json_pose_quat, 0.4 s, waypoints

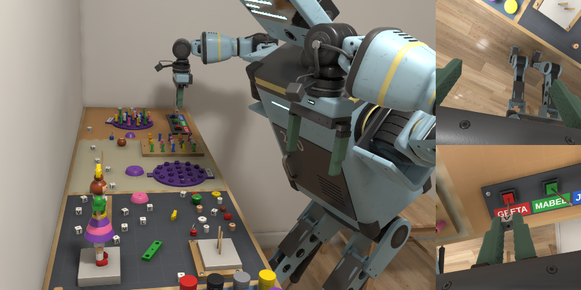R 148 -690 116, -1 0 -100, -31 -95 0, 13. L 321 244 280, 0 0 -100, 0 -100 0, 110. Base. Camera 876 809 576, -49 -80 -35, -86 50 8
{"right": {"position": [0.148, -0.690, 0.116], "rotation": [0.000, 0.988, -0.155, -0.003], "gripper": 0.013}, "left": {"position": [0.321, 0.244, 0.280], "rotation": [0.001, 1.000, 0.001, 0.000], "gripper": 0.110}, "base": [0.000, 0.000, 0.000]}

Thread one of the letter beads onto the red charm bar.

{"right": {"position": [0.148, -0.690, 0.104], "rotation": [-0.001, 0.988, -0.155, 0.001], "gripper": 0.007}}
